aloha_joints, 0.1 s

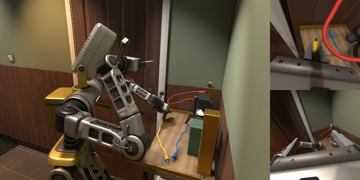R joints 80 22 -11 132 -105 88 38, 325 -47 487, 52 85 -7, 85 -52 -4, 110. L joints 69 56 -82 109 -157 90 102, 534 350 61, 60 53 -61, 70 -72 6, 16. Torso joints 412. Base. Camera 347 -840 621, -5 95 -32, 100 5 0
[1.197, 0.977, -1.437, 1.903, -2.739, 1.570, 1.776, 0.15, 1.400, 0.388, -0.191, 2.311, -1.833, 1.528, 0.658, 1.00, 0.412, 0.000, 0.000, 0.000]

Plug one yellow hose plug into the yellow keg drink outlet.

[1.234, 1.058, -1.390, 2.094, -2.680, 1.681, 1.762, 0.00, 1.399, 0.389, -0.190, 2.311, -1.833, 1.528, 0.657, 1.00, 0.412, 0.000, 0.000, 0.000]
